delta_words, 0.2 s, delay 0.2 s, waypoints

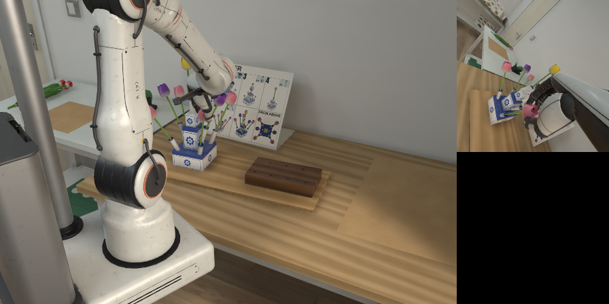R -87 582 1309, 9 92 39, -39 -33 86, 26, tips 21 43 176, 34 93 179, 9 87 176, -15 61 80, -31 59 72. Base. Camera 850, -1 49 87, 100 2 0

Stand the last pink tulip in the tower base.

R left 4 down 26 tipaway 3 tipleft 1 close 15t502511497i499490498m500498499r500500500l501499501 B500501500
